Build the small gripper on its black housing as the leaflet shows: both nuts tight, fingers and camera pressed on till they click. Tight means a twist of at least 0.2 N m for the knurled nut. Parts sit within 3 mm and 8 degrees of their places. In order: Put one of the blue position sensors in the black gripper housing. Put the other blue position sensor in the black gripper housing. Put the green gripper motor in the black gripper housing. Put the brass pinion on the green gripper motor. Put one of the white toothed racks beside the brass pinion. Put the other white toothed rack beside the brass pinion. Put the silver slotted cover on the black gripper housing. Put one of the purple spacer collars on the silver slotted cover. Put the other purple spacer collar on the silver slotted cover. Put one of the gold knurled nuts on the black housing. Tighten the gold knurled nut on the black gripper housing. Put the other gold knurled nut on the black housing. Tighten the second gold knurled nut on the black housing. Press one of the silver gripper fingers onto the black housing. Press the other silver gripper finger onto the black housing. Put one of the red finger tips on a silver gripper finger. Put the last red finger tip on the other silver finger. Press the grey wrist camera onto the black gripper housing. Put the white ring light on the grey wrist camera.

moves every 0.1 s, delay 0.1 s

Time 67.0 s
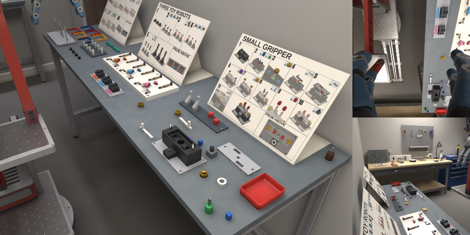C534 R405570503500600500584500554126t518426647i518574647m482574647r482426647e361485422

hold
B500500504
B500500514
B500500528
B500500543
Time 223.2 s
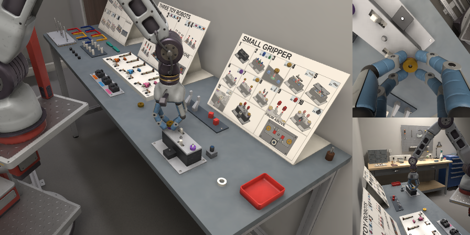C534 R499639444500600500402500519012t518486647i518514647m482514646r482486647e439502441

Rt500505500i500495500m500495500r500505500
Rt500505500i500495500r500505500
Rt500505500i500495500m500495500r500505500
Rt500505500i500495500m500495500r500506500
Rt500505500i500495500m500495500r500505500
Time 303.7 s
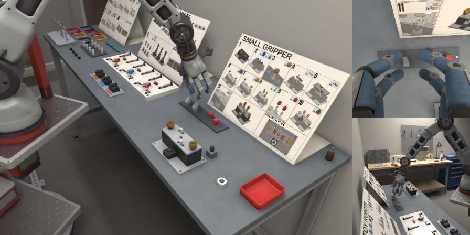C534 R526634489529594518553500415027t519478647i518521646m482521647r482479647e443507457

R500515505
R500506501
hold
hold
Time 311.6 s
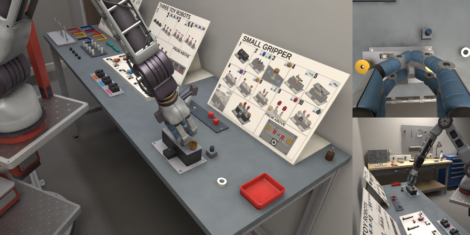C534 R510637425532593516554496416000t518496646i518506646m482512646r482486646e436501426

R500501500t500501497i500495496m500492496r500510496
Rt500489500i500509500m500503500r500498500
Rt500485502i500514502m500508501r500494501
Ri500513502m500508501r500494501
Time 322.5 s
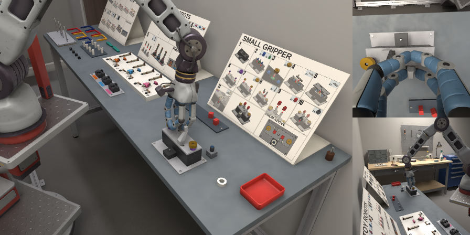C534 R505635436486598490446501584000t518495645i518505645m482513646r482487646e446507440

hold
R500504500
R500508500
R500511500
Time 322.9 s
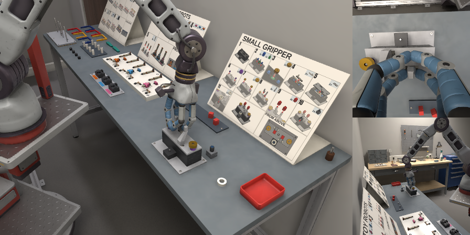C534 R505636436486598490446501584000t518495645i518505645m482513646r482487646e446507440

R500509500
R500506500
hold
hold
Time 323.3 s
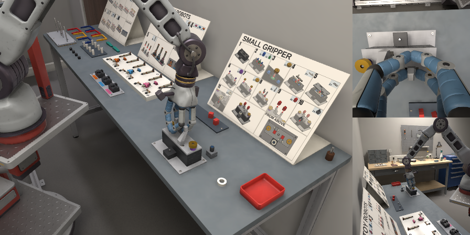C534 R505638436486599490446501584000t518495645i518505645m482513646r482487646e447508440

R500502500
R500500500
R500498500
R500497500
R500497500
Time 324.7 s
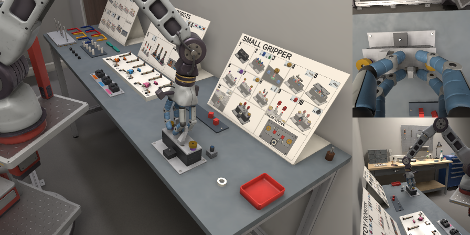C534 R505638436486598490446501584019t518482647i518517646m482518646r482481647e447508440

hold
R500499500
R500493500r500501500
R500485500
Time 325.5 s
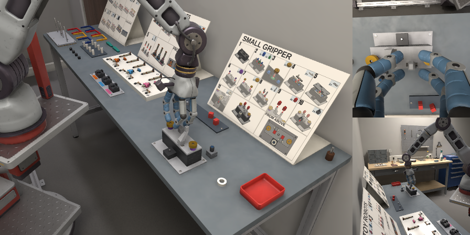C534 R505630436486598490446501584024t518480647i518520646m482520646r482480647e443505440

hold
hold
R500492501500502500500t500498500i500503500m500502500r500497500
R502483504500507500500
R506478513500520501500t500498500
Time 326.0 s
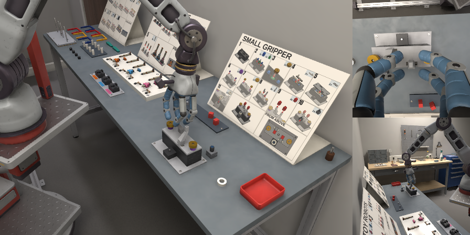C534 R505628436486598490447501585026t518479647i518521646m482521646r482479647e442504440

R512479521499533503500
R516486528499543504500
R518492530500547503500
R519498531501549503500
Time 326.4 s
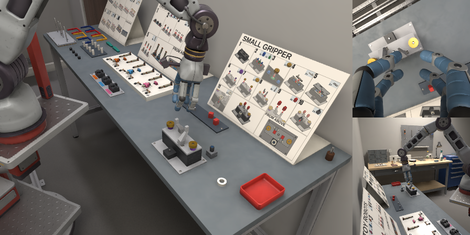C534 R510620445479598498493501600029t518478647i518523647m482522646r482477647e443505442

R520499531501549503500
R522500530502549503500
R522499529503550502500
R523500528503550502500
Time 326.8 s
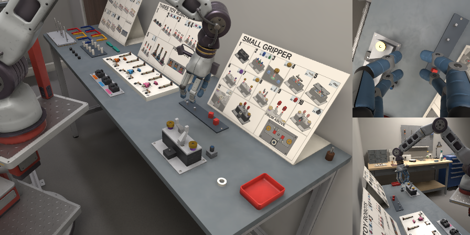C534 R518620458479597514558501581029t518477647i518523647m482522646r482477647e449510443

R523500528503550502500
R523500527504549501500
R523500526504549500500
R523505525504550500500
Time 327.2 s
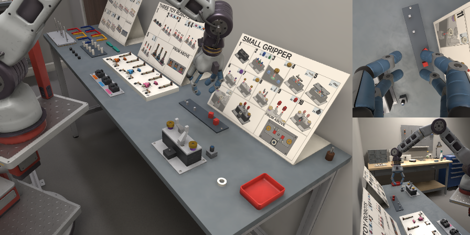C534 R528620470492595529597500525029t518477647i518523647m482522646r482477647e451512444

R522511524503548500500
R518523519503539499500
R513533513502528498500
R507539506501515499500
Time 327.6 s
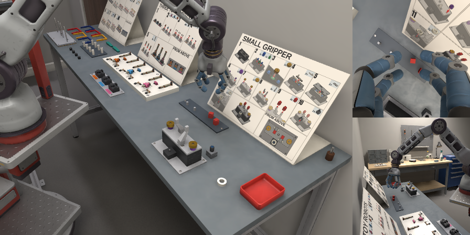C534 R537626479511594532594501465029t518477647i518523647m482522646r482477647e451512448

R502538503500506499500
R500532500
R499524499
R500514499
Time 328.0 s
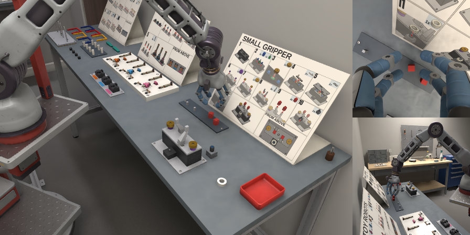C534 R538640480515594531590500456029t518477647i518523647m482522646r482477647e457518450

hold
hold
hold
R500506502492500505500
R501512503485501509500
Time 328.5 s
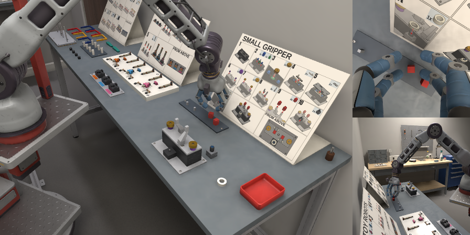C534 R538643480515594531590500456029t518477647i518523647m482522646r482477647e458520450

R502519503486501507500
R501520500
R500515499
hold
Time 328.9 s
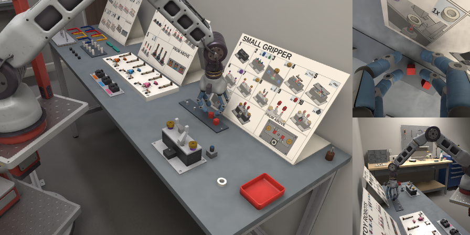C534 R538649480507598516590501456029t518477647i518523647m482522646r482477647e462526455

hold
hold
Rt500504500i500497500m500497500r500504500
Rt500506500i500495500m500495500r500505500
Rr500505500
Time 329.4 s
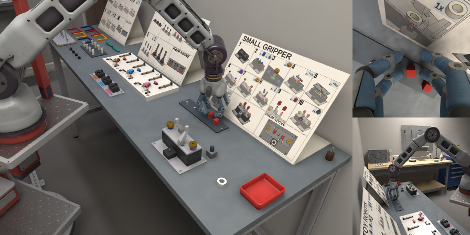C534 R538651480507598516590500456026t518480647i518521647m482521646r482479647e463526456

Rt500506500i500495500m500495500r500505500
Rt500506500i500495500m500495500r500505500
Rt500506500i500495500m500495500r500505500
Rt500506500i500495500m500495500r500505500
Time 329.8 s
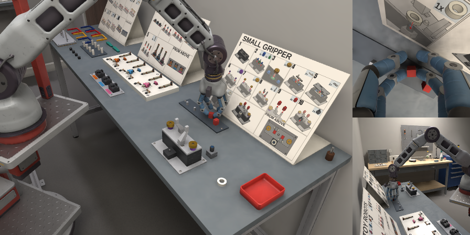C534 R538651480507598516590500456012t518487647i518515647m482516647r482485647e463526456

Rt500506500i500495500m500500499r500500499
Rt500506500i500495500m500500499
Ri500495500
Ri500495500
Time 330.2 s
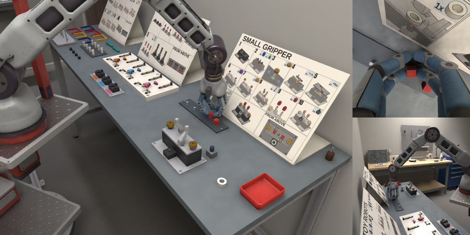C534 R538651480507598516590500456000t518495647i518510647m482516646r482484646e463526455

Ri500494499m500500501r500499500
R500496500t500505498i500495498m500495499r500505499
R500489500t500509496i500490495m500489496r500511497
R500483500t500513493i500484491m500483492r500517493
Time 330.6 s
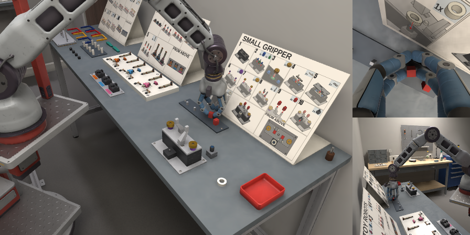C534 R538650480507598516590500456000t518495647i518508647m482515647r482485646e463526455

R500481500m500484493
R500485500t500512494i500484492
hold
hold
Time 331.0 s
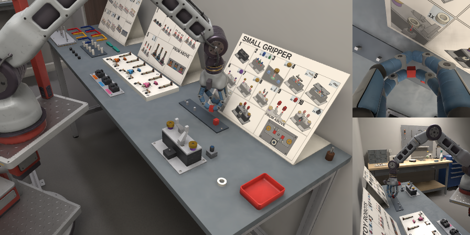C534 R538643480508598516590500456000t518497646i518508646m482514646r482486646e460523455

hold
R497496495500507500500
R493493489500516500500
R487487481500527500500
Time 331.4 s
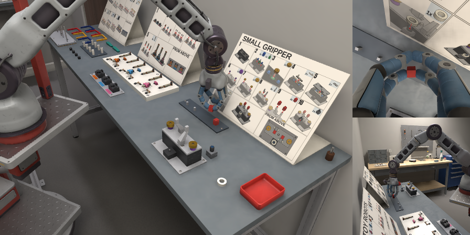C534 R537642479508598515587500450000t518497646i518507646m482514646r482486646e460522455

R483485474500536500500
R480480468500543499500
R479480466500546499500
R477479465500547500500
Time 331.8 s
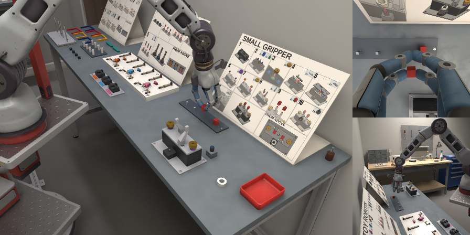C534 R531636468516598510550500414000t518497646i518507646m482514646r482486646e451513451

R476479464500547500500
R475479464500547500500
R474479465500547499500
R473480465499547499500
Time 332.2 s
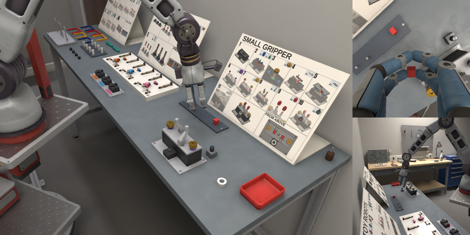C534 R521627453519598499487501401000t518497646i518507646m482514646r482486646e440503446

R472479466499547500500
R473481468499545500500
R475484470499542500500
R482496479499530500500
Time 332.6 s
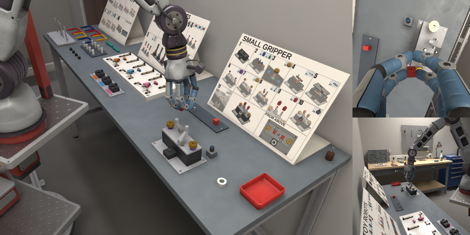C534 R510619439516598487430502428000t518497646i518507646m482514646r482486646e429496442

R490507489499516500500
R496510496499506501500
R499505499
hold
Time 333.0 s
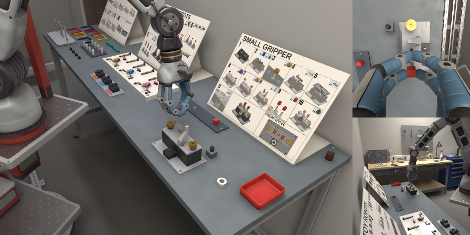C534 R505620434512598483416501445000t518497646i518507646m482514646r482486646e427495441

R501500500500500500500
hold
R500500500
hold
R501502498
R503505494
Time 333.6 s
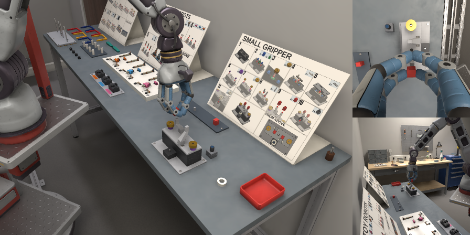C534 R506621434512598483416501445000t518497646i518507646m482514646r482486646e428495441

R503508493499500500500
R502508496
R500506500
hold
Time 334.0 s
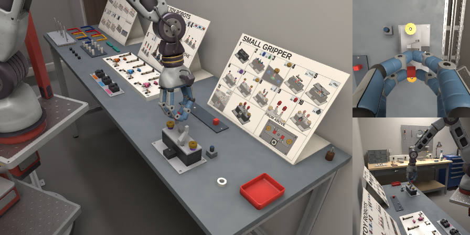C534 R507623432512598482416500445000t518497646i518507646m482514646r482486646e430497441

Rr500515494
hold
hold
R501503501499501501500
R502507502497501501500
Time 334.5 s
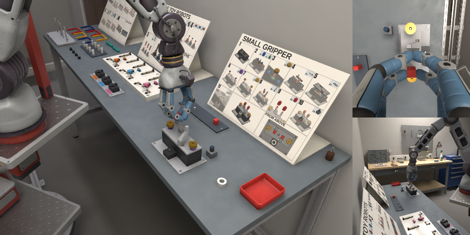C534 R507623433512598482416500445000t518497646i518507646m482514646r482486646e430497441

R504508504496501503500
R507508506495500505500
R507503505496500505500
R504501503498500503500
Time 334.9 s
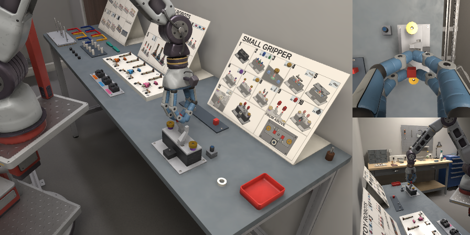C534 R508626434507597477416493446000t518497646i518507646m482514646r482487646e435499443

R500501500
R496502497501500499500
R495503496
R495502496501500498500
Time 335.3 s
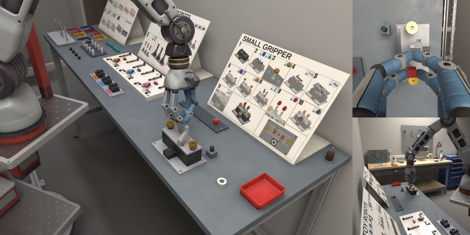C534 R508627434506597476416492446000t518497646i518507646m482515646r482487645e436500443

R497501499501500499500
R498500499
hold
hold
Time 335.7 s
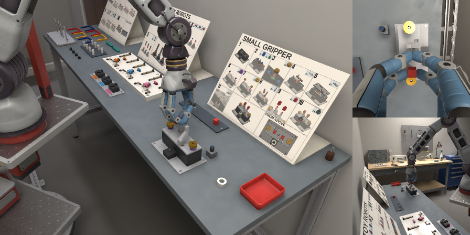C534 R507627433507597477416493446000t518497646i518507646m482515646r482487645e435499442

hold
Rt500507496i500488494m500486495r500511496
Rt500497499i500499498m500495498r500503499
Rt500487500i500509500m500502500r500496501
Rt500486501i500512501m500504501r500494501
Rt500489501m500505501r500494501
Rm500503500r500496500
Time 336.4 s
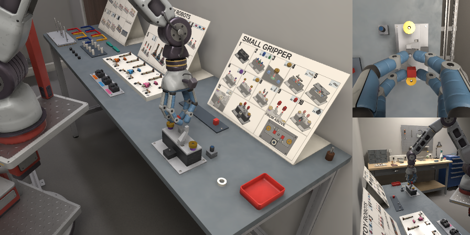C534 R507627433507597477416493446012t518486646i518514646m482516646r482484646e435500442

Ri500502500r500499500
hold
R500496500
R500490500
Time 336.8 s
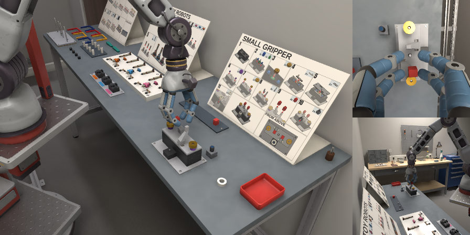C534 R507627433507597477416493446022t518481647i518519647m482519646r482481647e435500442

R500486500
R500485500
R500489500
hold
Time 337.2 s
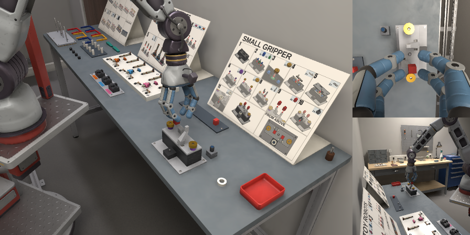C534 R507622433507597477416493446022t518481647i518519647m482519646r482481647e432498442

hold
hold
R507498506t500498500i500502500m500502500r500498500
R515496513501499499500t500496500i500503500m500503500r500497500
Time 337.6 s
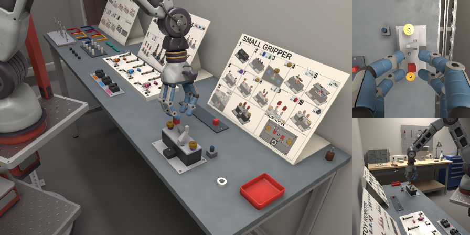C534 R507621433507597477416493446022t518481647i518519647m482519646r482481647e431497442

R528497523502498499500i500503500
R538499531503498499500
R547501538503498499500
R549501540504498499500
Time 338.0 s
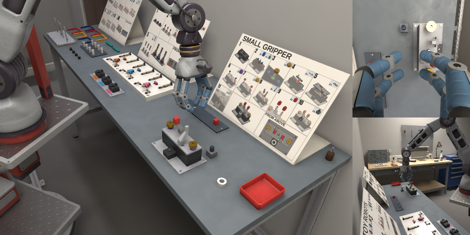C534 R519620443508598480417496444029t518477647i518522647m482522646r482478647e437501445

R549504540504497499500
R545509537503497499500
R534522528502498499500
R522534517502499499500
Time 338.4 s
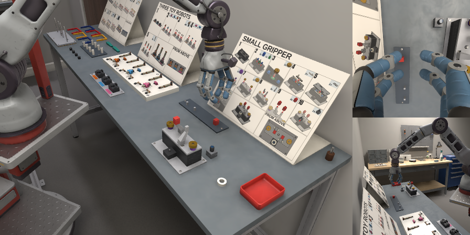C534 R538623459509598484419498441029t518477647i518522647m482522646r482478647e450512452

R510539508
R503538503
R500533500
R499526499
